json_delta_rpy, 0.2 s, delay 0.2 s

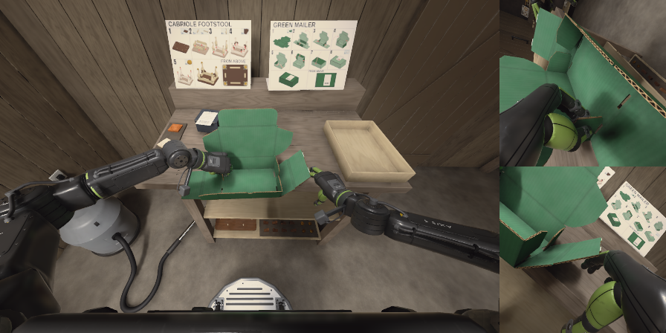R 434 -224 907, 40 9 -91, 89 20 41, 92, tips 15 -7 124, 23 100 125, 6 100 125, -10 40 66, -22 39 59. L 517 105 897, 46 2 -89, -3 100 1, 0, tips 15 -39 124, 24 -52 126, 6 -50 124, -10 -43 56, -22 -42 51. Base. Head 0 49. Camera 99 -1 1410, 66 0 -75, 0 -100 0

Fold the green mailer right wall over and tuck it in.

{"right": {"position": {"x": 1.7, "y": 22.6, "z": 19.1}, "rotation": {"roll": -0.6, "pitch": 2.5, "yaw": -0.1}, "grip": 0.88, "thumb": {"thumb_x": 0.0, "thumb_y": 6.1, "thumb_z": 0.0}, "index": {"index_x": 0.3, "index_y": -5.4, "index_z": 0.0}, "middle": {"middle_x": 0.0, "middle_y": -4.8, "middle_z": 0.0}}}
